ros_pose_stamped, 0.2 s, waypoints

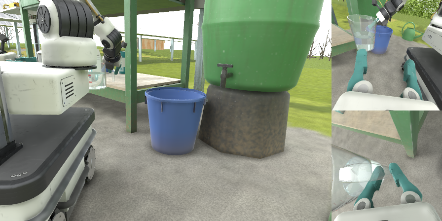R 473 -228 349, 72 8 -69, -12 -96 -24, 10. L 417 110 380, -11 -99 -7, -98 12 -14, 72. Camera -507 -368 453, 95 -11 -29, -10 -99 4
right_pose: {position: {x: 0.4727, y: -0.2276, z: 0.3489}, orientation: {x: -0.914, y: 0.102, z: -0.383, w: 0.086}}
right_gripper: {position: 0.0104}
left_pose: {position: {x: 0.4165, y: 0.1103, z: 0.3799}, orientation: {x: 0.449, y: -0.578, z: 0.488, w: 0.476}}
left_gripper: {position: 0.0720}

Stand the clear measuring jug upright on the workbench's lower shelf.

right_pose: {position: {x: 0.5201, y: -0.1898, z: 0.3595}, orientation: {x: -0.892, y: 0.209, z: -0.397, w: 0.058}}
right_gripper: {position: 0.0000}
left_pose: {position: {x: 0.4164, y: 0.1101, z: 0.3801}, orientation: {x: 0.449, y: -0.578, z: 0.488, w: 0.476}}
